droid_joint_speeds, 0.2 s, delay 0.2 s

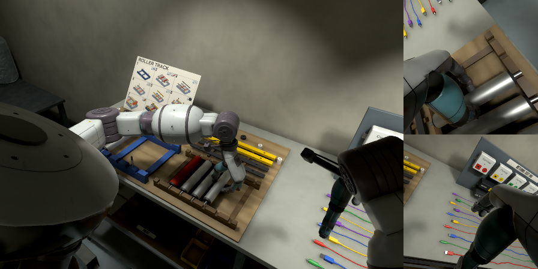R joints 105 59 -45 126 -111 102 -126, 636 -256 320, 0 0 -100, 100 0 0, 119, tips 21 -14 152, 30 130 154, 6 130 155. L joints 101 41 -70 102 82 -87 -19, 693 128 61, -10 39 -92, -22 89 40, 28, tips 22 -34 153, 30 -82 154, 5 -82 154. Torso joints 413. Base. Camera 128 -288 795, 59 56 -59, 72 -70 6

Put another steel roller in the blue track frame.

[0.00, -0.01, 0.00, 0.00, 0.00, 0.00, 0.00, 0.00, 0.000, 0.000, 0.000, 0.000, 0.000, 0.000, 0.000, 0.000, 0.000, 0.05, 0.33, 0.18, 0.16, 0.20, -0.15, -0.14, 0.89, 0.000, 0.000, 0.000, 0.000, 0.000, 0.000, 0.000, 0.000, 0.000, 0.000, 0.000, 0.000, 0.00]
